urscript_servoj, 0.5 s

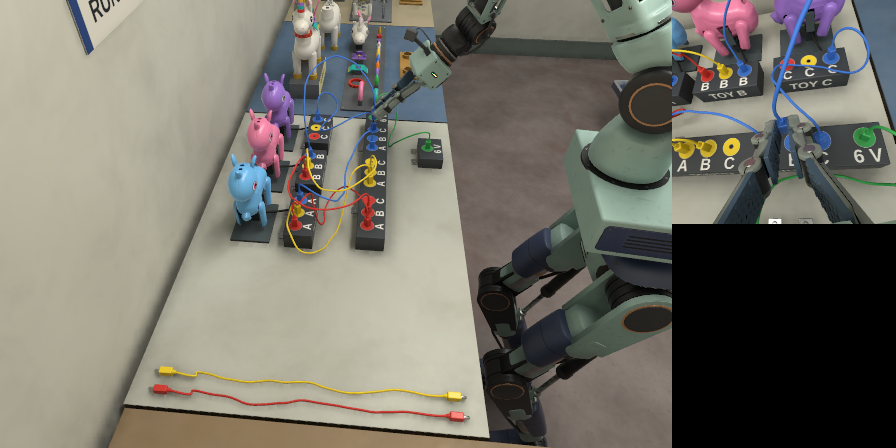R joints 27 37 -23 120 96 49 -142, 504 -243 125, 67 19 -72, 27 -96 -1, 11. Torso joints 382. Base. Camera 419 800 749, 13 -70 -70, -98 -19 1
servoj([0.4629, 0.6534, -0.3943, 2.0966, 1.6682, 0.8612, -2.4704])
rq_move(235)
set_torso([0.382])
set_base([0.000, 0.000, 0.0000])

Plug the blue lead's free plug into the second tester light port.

servoj([0.4936, 0.7474, -0.3672, 2.0922, 1.7806, 0.8927, -2.6087])
rq_move(254)
